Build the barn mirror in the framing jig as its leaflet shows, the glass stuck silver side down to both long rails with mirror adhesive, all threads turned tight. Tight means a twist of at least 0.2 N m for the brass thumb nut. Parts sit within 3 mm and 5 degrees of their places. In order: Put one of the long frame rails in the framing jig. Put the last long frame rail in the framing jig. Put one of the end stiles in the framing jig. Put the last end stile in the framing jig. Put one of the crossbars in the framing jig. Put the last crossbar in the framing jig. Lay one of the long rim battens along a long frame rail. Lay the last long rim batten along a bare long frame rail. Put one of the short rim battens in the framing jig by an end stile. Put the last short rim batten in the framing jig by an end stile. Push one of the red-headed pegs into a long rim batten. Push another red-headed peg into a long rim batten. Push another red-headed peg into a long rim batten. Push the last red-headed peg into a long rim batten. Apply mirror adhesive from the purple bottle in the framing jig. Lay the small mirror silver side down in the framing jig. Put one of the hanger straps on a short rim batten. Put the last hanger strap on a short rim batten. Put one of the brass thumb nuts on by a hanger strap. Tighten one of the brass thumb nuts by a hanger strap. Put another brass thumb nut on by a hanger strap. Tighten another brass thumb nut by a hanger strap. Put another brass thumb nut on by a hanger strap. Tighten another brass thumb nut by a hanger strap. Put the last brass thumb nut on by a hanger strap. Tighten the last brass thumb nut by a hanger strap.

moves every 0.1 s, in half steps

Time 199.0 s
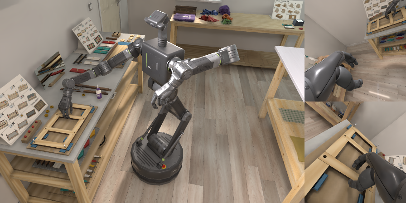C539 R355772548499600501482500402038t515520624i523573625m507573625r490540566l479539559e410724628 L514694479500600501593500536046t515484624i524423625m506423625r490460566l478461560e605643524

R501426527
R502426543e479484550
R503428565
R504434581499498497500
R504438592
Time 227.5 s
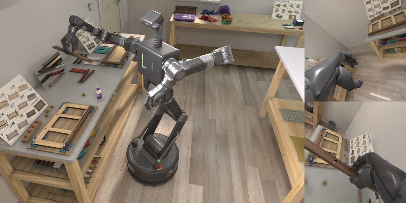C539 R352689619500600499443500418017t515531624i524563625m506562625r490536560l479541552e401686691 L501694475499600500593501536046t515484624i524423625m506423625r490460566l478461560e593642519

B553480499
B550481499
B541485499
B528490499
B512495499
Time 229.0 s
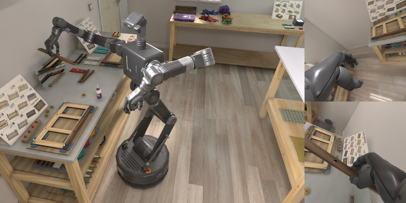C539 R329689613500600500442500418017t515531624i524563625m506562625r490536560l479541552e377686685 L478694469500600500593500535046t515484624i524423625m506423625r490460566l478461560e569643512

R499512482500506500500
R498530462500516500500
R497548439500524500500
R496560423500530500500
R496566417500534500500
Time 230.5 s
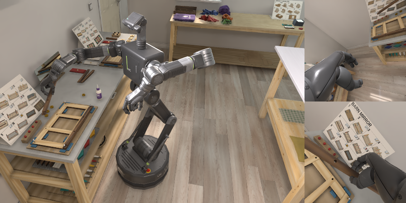C539 R327737556500600500401500488017t515531624i524563625m506562625r490536560l479541552e365701639 L478694468500600500593500536046t515484624i524423625m506423625r490460566l478461560e570642512

R498566422500534500500
R498566422500534500500
R498570427499532502500
R499574440499526502500e531520409
R500574458500520500500
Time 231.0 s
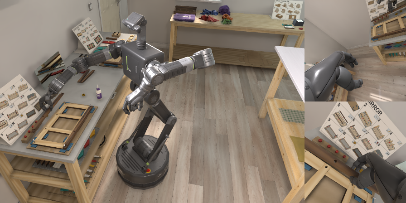C539 R327756537501600501401501515017t515531624i524563625m506562625r490536560l479541552e371708612 L478695468500600501593500536046t515484624i524423625m506423625r490460566l478461560e570642512

R498562479
R498546495499504502500
R498522504
hold
hold
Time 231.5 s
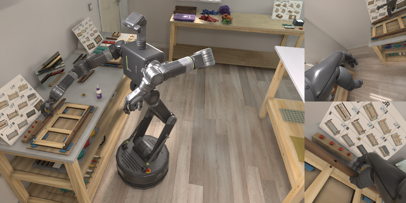C539 R326764535500600500402500519017t515531624i524563625m506562625r490536560l479541552e375712607 L478694468500600500593500535046t515484624i524423625m506423625r490460566l478461560e569642512

hold
hold
R499498502
R499500502
R498506504501500498500
R500510504
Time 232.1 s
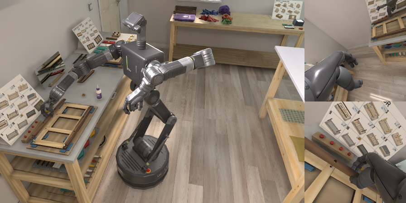C539 R326765535501600501402501518017t515531624i524563625m506562625r490536560l479541552e375712606 L478694468500600501593500535046t515484624i524423625m506423625r490460566l478461560e570643512

R501506503
R501504503
R499504502
R499506502
R499508502
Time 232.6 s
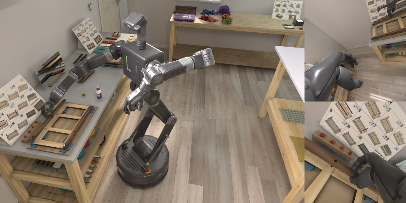C539 R326767535501600501402500519017t515531624i524563625m506562625r490536560l479541552e375713606 L478694468500600501593500535046t515484624i524423625m506423625r490460566l478461560e570643512

R501510503
R501508503
R501504503
hold
hold
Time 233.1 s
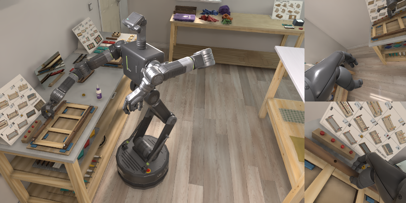C539 R326769535501600501402501518017t515531624i524563625m506562625r490536560l479541552e376714606 L478694468500600501593500535046t515484624i524423625m506423625r490460566l478461560e569643512

hold
hold
hold
R499496506
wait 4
R501504503
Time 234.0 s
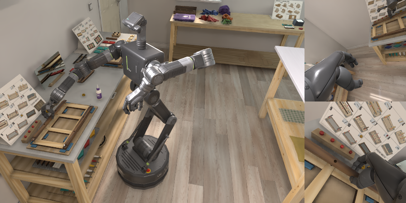C539 R326769535501600501402501518017t515531624i524563625m506562625r490536560l479541552e375714606 L478694468500600501593500535046t515484624i524423625m506423625r490460566l478461560e570643512

R501508503
R499508502
R499508502
R499508502
R499508502
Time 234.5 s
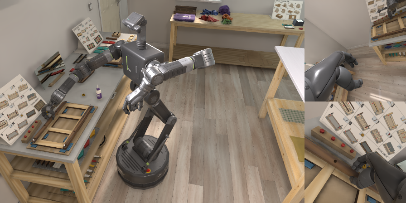C539 R326771535501600501402501519017t515531624i524563625m506562625r490536560l479541552e376715606 L478694468500600501593500535046t515484624i524423625m506423625r490460566l478461560e570643512

R499506502
R501508503
R501508503
R499506502
hold
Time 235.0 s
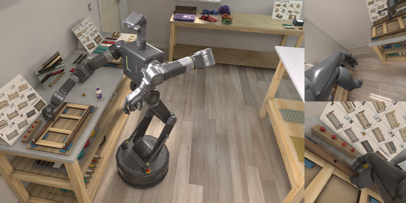C539 R326774535501600501402501519017t515530624i524563625m506562625r490536560l479541552e377716605 L478694468500600501593500535046t515484624i524423625m506423625r490460566l478461560e569643512

hold
R501498503t501514496i499494498m500493497
Rt500505499i500498500m500497499
Rt500499500i500501500m500501500
Rt500499500i500501500
Rt500499500i500502500m500502500
Rt500498500i500502500m500502500
Rt500496500i500504500m500504500
Ri500502500
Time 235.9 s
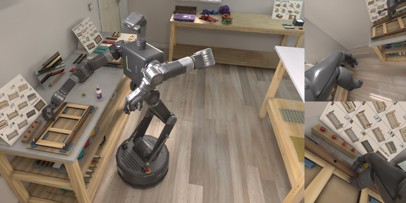C539 R326774535501600501402501518025t515527624i524566625m507566625r490536560l479541552e377716605 L478694468500600501593500535046t515484624i524423625m506423625r490460566l478461560e569643512

Ri500502500m500503500r500502503l500498502
Rr500502502l501498503
Rl500499505
Ri500501500r500502503
Rl500500503
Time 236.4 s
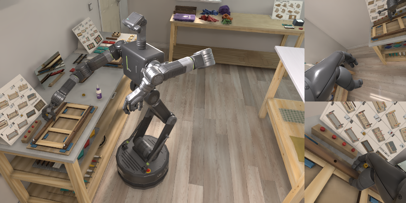C539 R326774535501600501402501518029t515525624i524568625m507569625r490538563l479539557e377716605 L478694468500600501593500535046t515484624i524423625m506423625r490460566l478461560e569643512

hold
R499496502r500501501l500500501
R499486502l500500501
R500470504
R501450516
